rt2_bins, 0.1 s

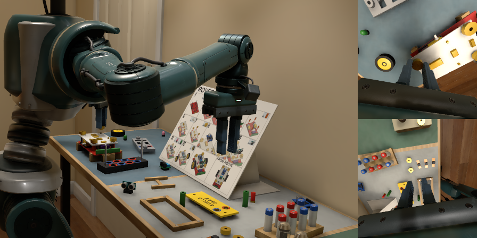R 280 -420 221, 0 0 -100, -100 -10 0, 19. L 294 399 93, 0 0 -100, -74 -67 0, 23. Base. Camera -278 -1185 471, 49 85 -20, 87 -49 5

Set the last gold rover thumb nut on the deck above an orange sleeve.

0 128 128 128 128 128 128 210 128 129 125 128 128 128 255 128 128 128
